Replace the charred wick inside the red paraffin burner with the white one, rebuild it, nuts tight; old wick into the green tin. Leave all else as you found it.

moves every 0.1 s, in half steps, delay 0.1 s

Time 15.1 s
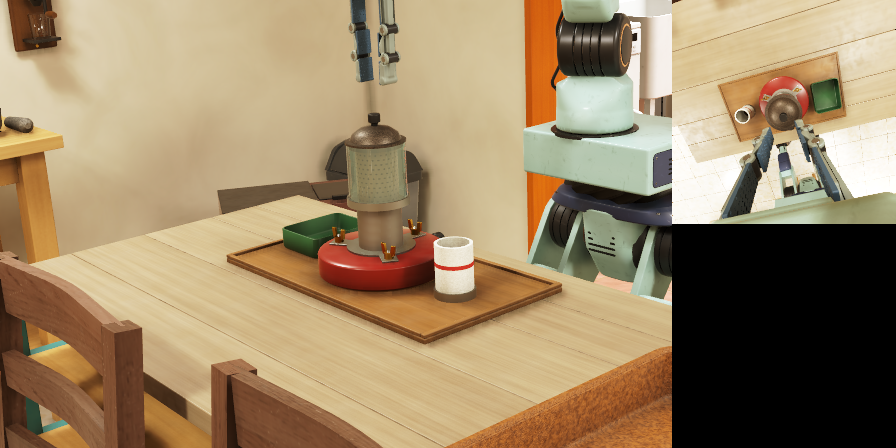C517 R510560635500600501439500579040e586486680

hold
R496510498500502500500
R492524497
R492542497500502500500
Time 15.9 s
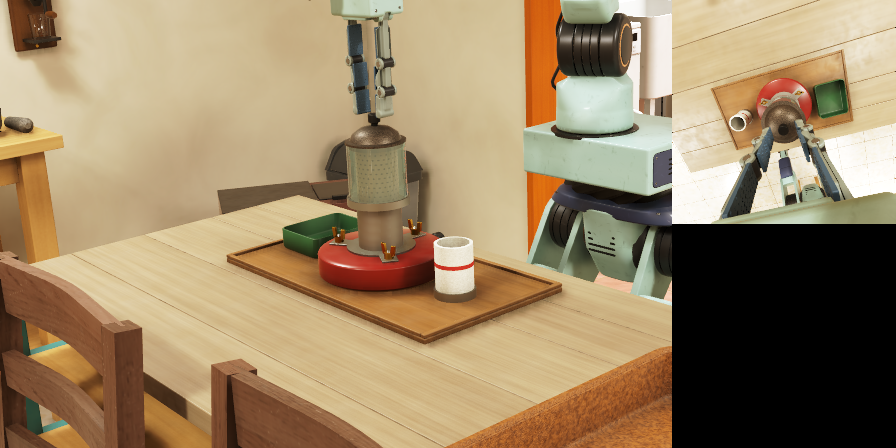C517 R508573634500600500440500580040e584487678

R500514500
hold
hold
R500500500501502502460
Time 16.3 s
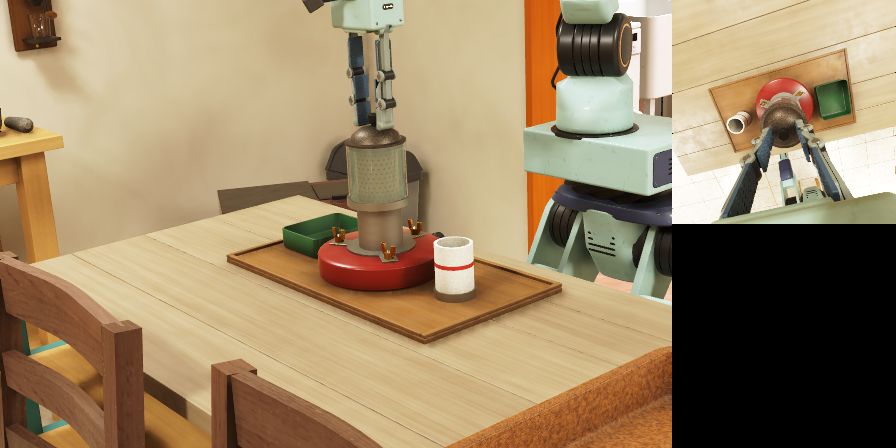C517 R509576634500600500440500580040e583488677

hold
R500500500500500500500
hold
hold
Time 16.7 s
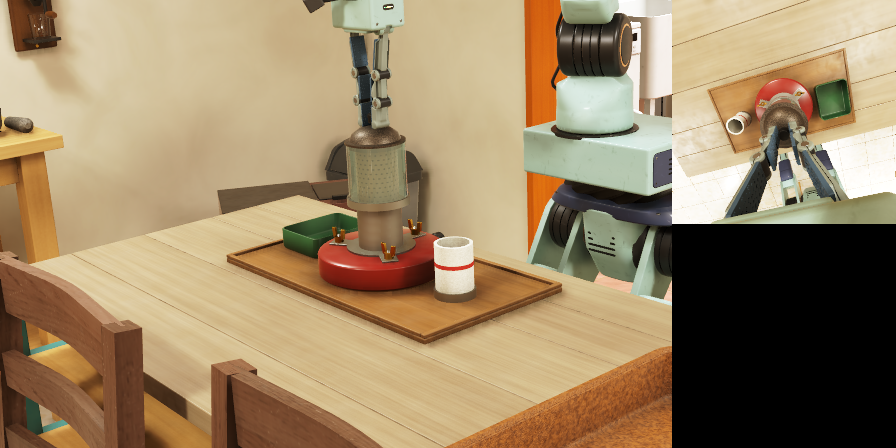C517 R508576635500600501440499580017e583488677

hold
hold
hold
R500484500
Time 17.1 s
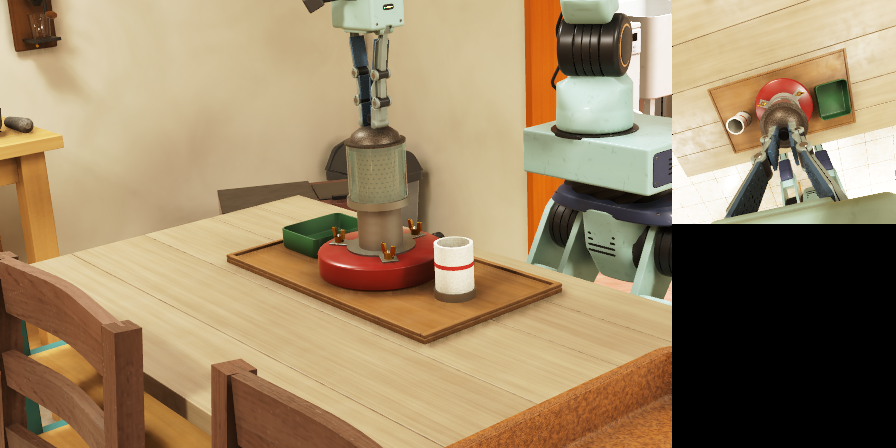C517 R508576634500600501440499580016e583488677

R497470503
R483464514
R464466528
R440484544
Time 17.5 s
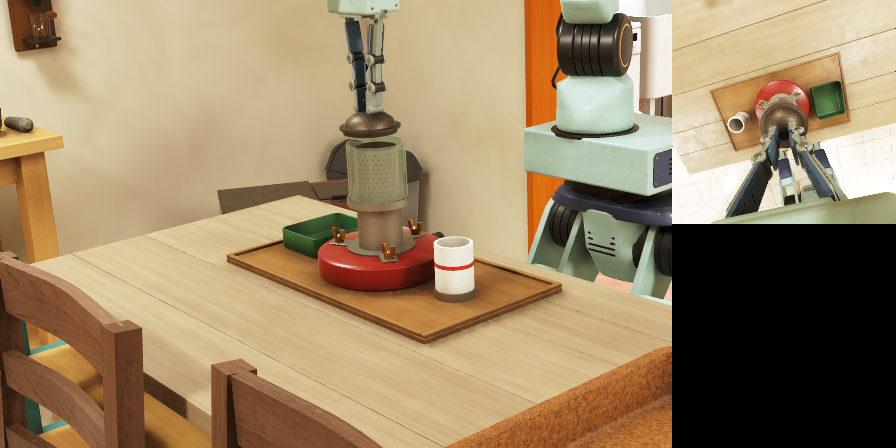C517 R506570637500600501440499580016e583487678

R422504556
R416522561
R416532561
R417538560
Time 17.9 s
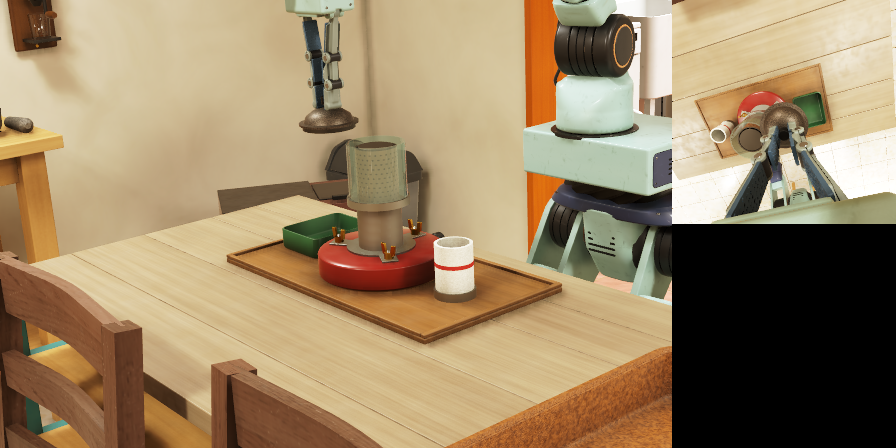C517 R490572649501600501440500580016e574491677

R419542559
R422546559500500503500e442536497
R426550555
R426554552
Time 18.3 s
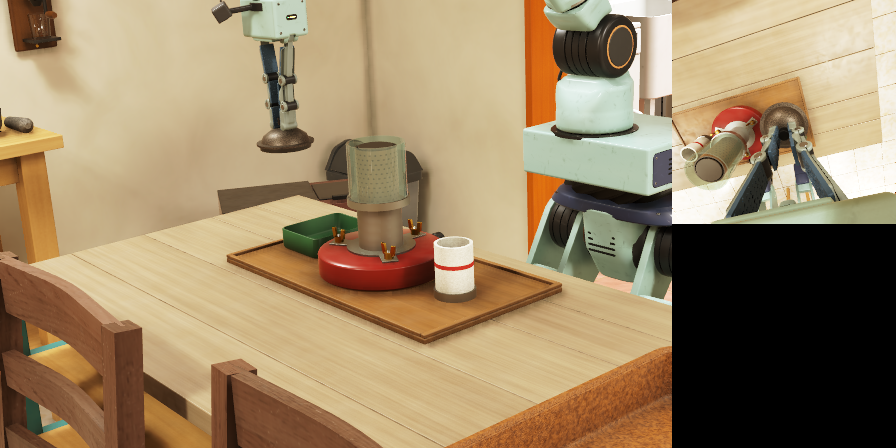C517 R473582663500600500440500580016e560499677

R428560554
R431566551
R437570546
R441580542
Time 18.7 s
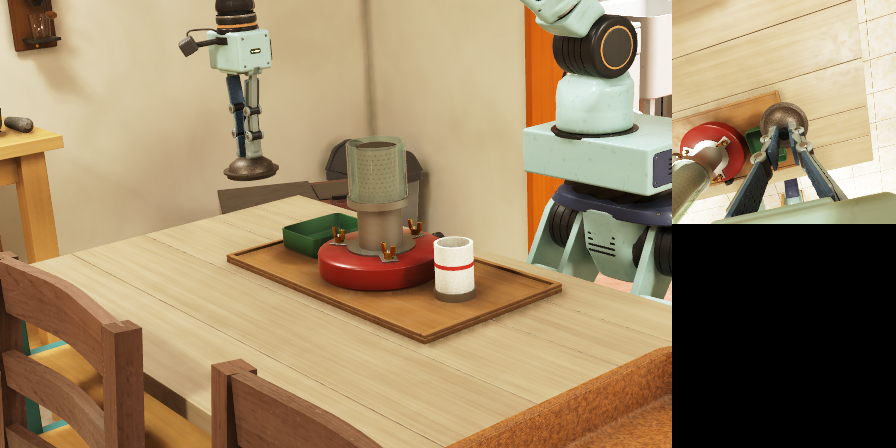C517 R458595674501600501440500580016e546509679

R449586536
R464590526
R477590517
R489578509
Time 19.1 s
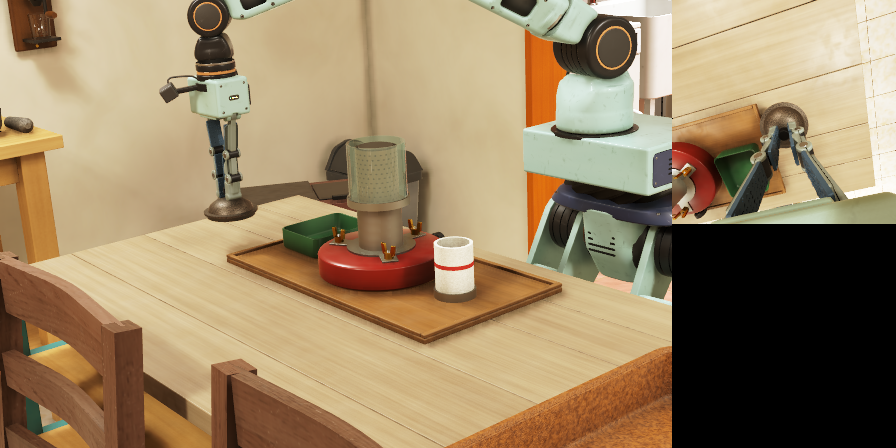C517 R448615682500600501440500580016e534522683

R498560501
R500536500
R500516500
R500506500
